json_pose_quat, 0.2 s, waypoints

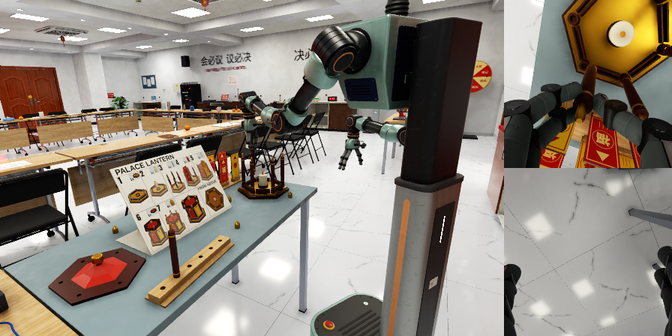R 454 -321 828, 0 0 -100, 0 100 0, 126, tips 0 -75 146, 12 74 147, -12 74 147. L 636 190 963, 7 -10 -99, -66 74 -12, 5, tips 0 11 145, 12 -14 146, -12 -9 146. Base. Camera -547 870 1249, 83 -48 -28, -50 -86 -3
{"right": {"position": [0.454, -0.321, 0.828], "rotation": [0.001, 0.000, -1.000, 0.000], "gripper": 0.126, "thumb": [0.000, -0.075, 0.146], "index": [0.012, 0.074, 0.147], "middle": [-0.012, 0.074, 0.147]}, "left": {"position": [0.636, 0.190, 0.963], "rotation": [0.017, -0.352, 0.934, -0.059], "gripper": 0.005, "thumb": [0.000, 0.011, 0.145], "index": [0.012, -0.014, 0.146], "middle": [-0.012, -0.009, 0.146]}, "base": [0.000, 0.000, 0.000]}

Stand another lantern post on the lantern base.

{"right": {"position": [0.453, -0.320, 0.828]}, "left": {"position": [0.653, 0.177, 0.957], "rotation": [0.017, -0.353, 0.934, -0.047], "gripper": 0.000, "thumb": [0.000, -0.004, 0.137], "index": [0.012, 0.002, 0.139], "middle": [-0.012, 0.000, 0.142]}, "base": [0.000, 0.000, -0.001]}
